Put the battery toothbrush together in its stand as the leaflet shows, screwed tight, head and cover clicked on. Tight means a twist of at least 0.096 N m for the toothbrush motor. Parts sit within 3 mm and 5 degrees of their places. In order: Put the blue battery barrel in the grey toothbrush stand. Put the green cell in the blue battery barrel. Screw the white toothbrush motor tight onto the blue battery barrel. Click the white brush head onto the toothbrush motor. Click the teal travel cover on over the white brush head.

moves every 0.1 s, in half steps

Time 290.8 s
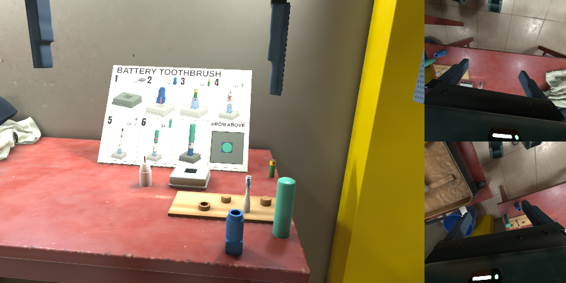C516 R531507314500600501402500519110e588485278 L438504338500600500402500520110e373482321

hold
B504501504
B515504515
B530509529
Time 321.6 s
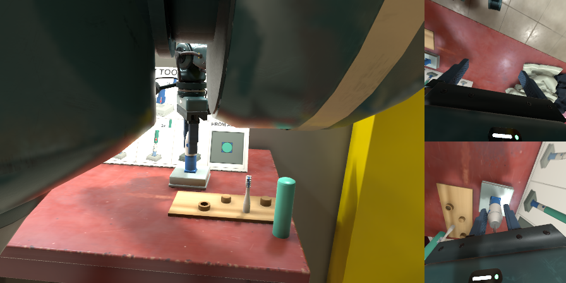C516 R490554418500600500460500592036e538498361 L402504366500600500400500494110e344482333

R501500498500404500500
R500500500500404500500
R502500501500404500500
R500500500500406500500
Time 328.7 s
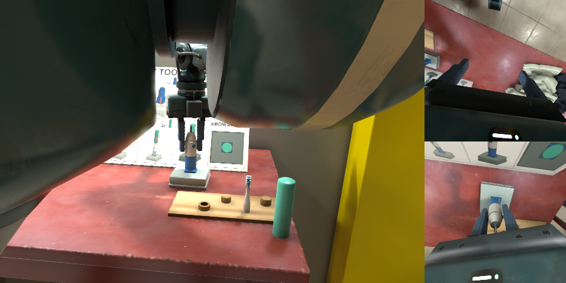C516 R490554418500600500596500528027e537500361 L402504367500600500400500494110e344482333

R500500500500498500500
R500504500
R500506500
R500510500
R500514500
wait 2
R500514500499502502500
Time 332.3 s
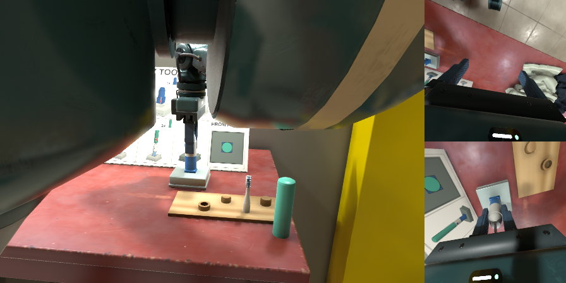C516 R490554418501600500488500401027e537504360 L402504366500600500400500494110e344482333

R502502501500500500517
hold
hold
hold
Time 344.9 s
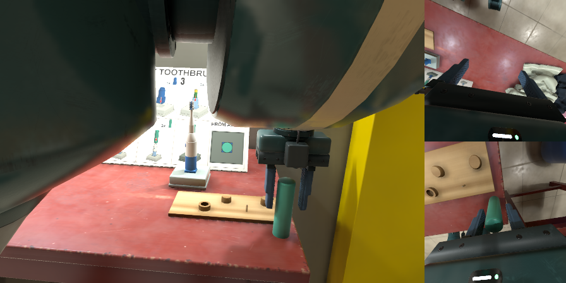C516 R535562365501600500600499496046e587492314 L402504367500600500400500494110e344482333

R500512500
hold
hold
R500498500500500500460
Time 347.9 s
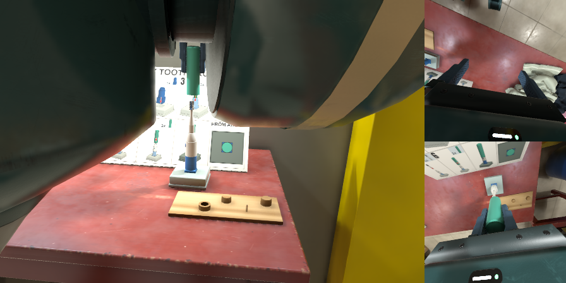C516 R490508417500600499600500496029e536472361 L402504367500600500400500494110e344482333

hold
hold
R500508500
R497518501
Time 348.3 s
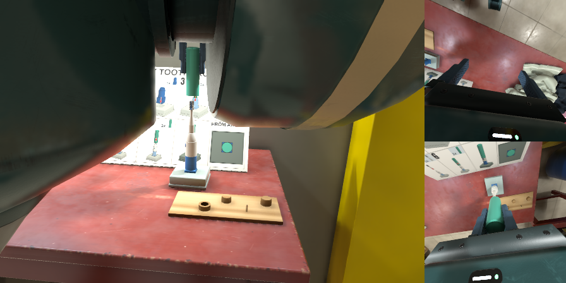C516 R490509417500600500600500496029e536472361 L402504366500600500400500494110e344482333

R499530502
R499538502
R500546500
R500552500
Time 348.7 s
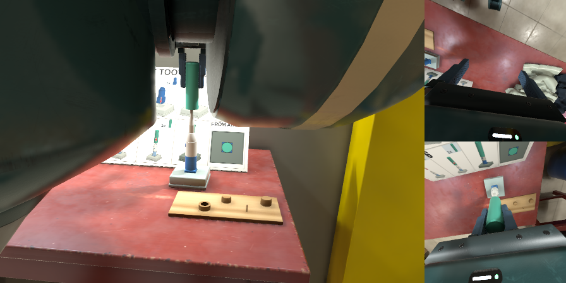C516 R490518418500600500600500496029e537476361 L402504366500600500400500494110e344482333

R499554502
R499552502
R500546500
R502538501
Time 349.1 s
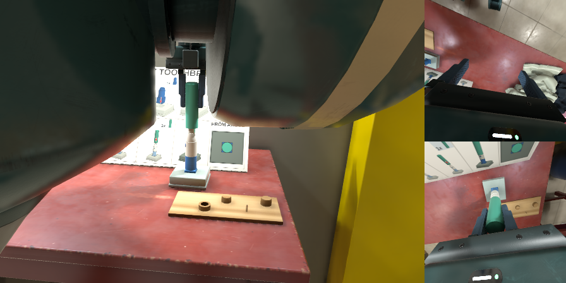C516 R490528418500600499600500496029e538481362 L402504367500600500400500494110e344482333

R502528501
R500518500
R500508500
R500502500
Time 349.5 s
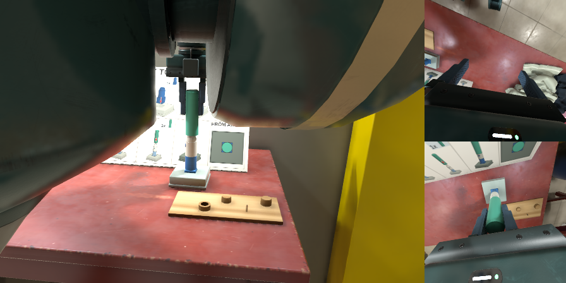C516 R490532418500600500600500496029e539483362 L402504366500600500400500494110e344482333

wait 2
R500502500
R500506500
R500510500
R500512500
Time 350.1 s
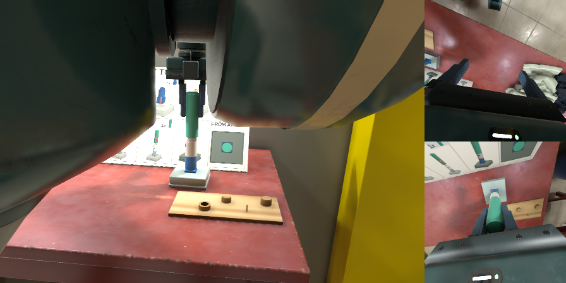C516 R490533418500600500600500496029e539484362 L402504366500600500400500494110e344482333

R500512500
R500512500
R500512500
R500512500
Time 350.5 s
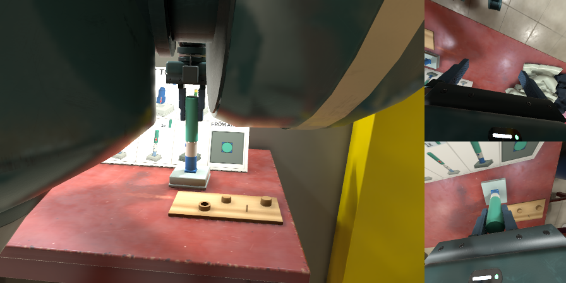C516 R490535418500600500600500496029e539485362 L402504366500600500400500494110e344482333

R500514500
R502518501
R500500500500500500500
R502500501
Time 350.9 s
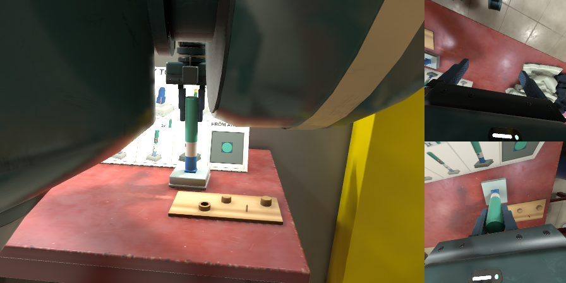C516 R490536418500600500600500496029e539485362 L402504367500600500400500494110e344482333

hold
hold
hold
hold
R502500501501500498517
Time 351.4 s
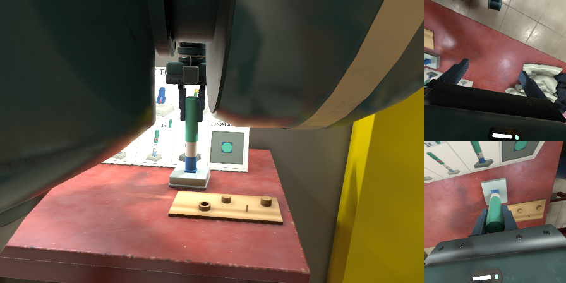C516 R490536418500600500600500496029e539485362 L402504366500600500400500494110e344482333

hold
hold
hold
R498498499500498500510
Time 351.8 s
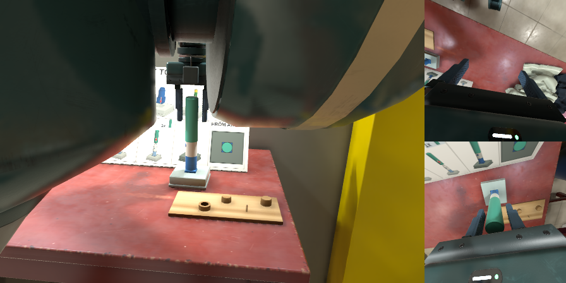C516 R490536418501600500600499496050e539485362 L402504366500600500400500494110e344482333

R498484499
R500464500500500500500
R500434500
R498410499
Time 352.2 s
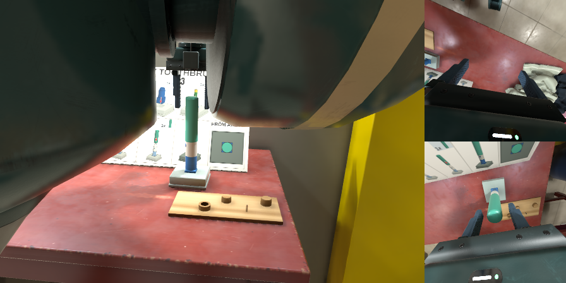C516 R490525418500600500600500496056e539481362 L402504367500600500400500494110e344482333

R495416479
R491442452
R491468445
R493486457
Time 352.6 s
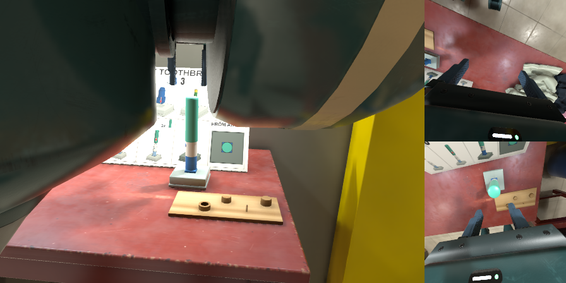C516 R488514409500600501600500497056e542475360 L402504366500600500400500494110e344482333

R495498474
hold
hold
hold
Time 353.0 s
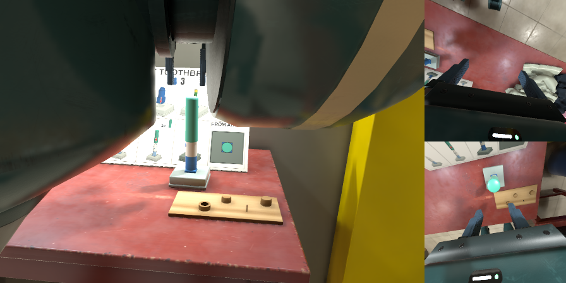C516 R488514407500600500600500496056e543475359 L402504366500600500400500494110e344482333

hold
hold
hold
hold
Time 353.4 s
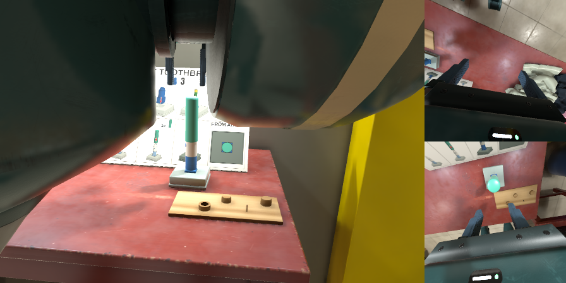C516 R488514407500600500600500496056e543475359 L402504366500600500400500494110e344482333

hold
hold
hold
hold
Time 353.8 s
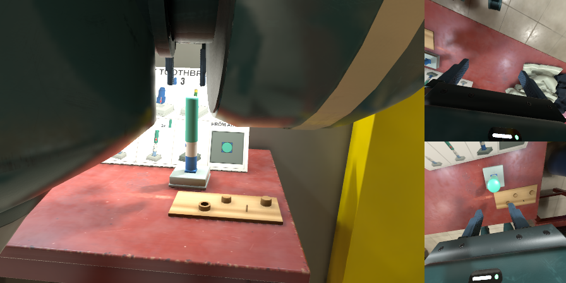C516 R488514407500600500600500496056e543475359 L402504366500600500400500494110e344482333

done
